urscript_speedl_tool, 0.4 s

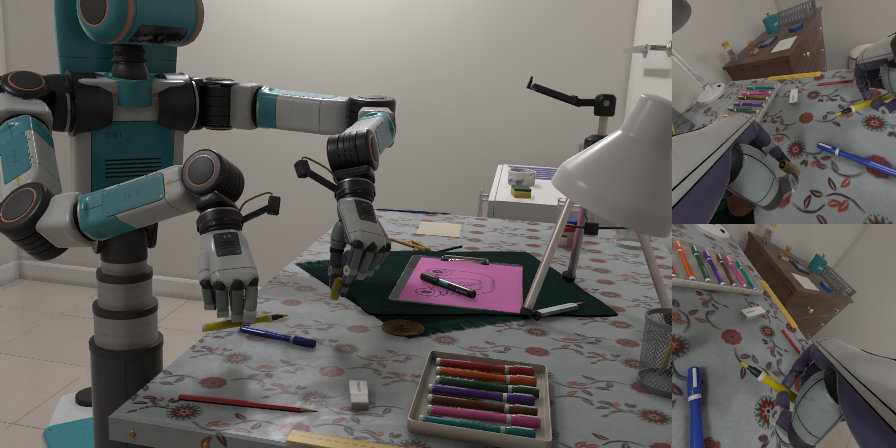R -114 371 958, 6 100 3, 29 1 -96, 0, tips 18 38 104, 19 56 103, 7 33 70, -8 28 64, -17 31 56. L 18 341 1076, -27 96 -6, -47 -8 88, 0, tips 16 -38 121, 16 -62 122, 7 -33 70, -8 -28 64, -17 -31 56. Camera 1167, 1 22 97, 100 -4 0

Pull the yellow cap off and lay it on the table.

speedl(in_tool([0.003, 0.036, 0.061, -0.01, -0.11, 0.02]), a=5) # right
rq_move(255) # right
set_thumb([0.000, 0.000, 0.000]) # right
set_index([0.000, 0.000, 0.000]) # right
set_middle([0.000, 0.000, 0.000]) # right
set_ring([0.000, 0.000, 0.000]) # right
set_little([0.000, 0.000, 0.000]) # right
speedl(in_tool([-0.057, -0.014, 0.055, 0.15, -0.55, 0.13]), a=5) # left
rq_move(255) # left
set_thumb([-0.004, 0.000, 0.000]) # left
set_index([0.000, 0.000, 0.000]) # left
set_middle([0.000, 0.000, 0.000]) # left
set_ring([0.000, 0.000, 0.000]) # left
set_little([0.000, 0.000, 0.000]) # left
